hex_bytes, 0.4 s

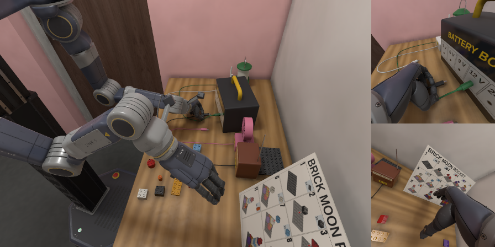R -6 457 242, 0 100 0, 94 0 -34, 96, tips 15 -12 123, 21 106 124, 4 106 125, -13 107 122, -28 104 102. L 39 680 705, 50 87 -3, -2 -2 -100, 0, tips 17 -35 107, 19 -55 108, 6 -45 66, -10 -41 59, -22 -41 53. Base. Camera 693, -5 72 69, 100 7 0

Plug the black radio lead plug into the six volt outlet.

8047FD7FE80080080000080080080080080080080080080080080080080080080091A6737267DB804655FFF800800800800800800800800800800800800800800800800800800
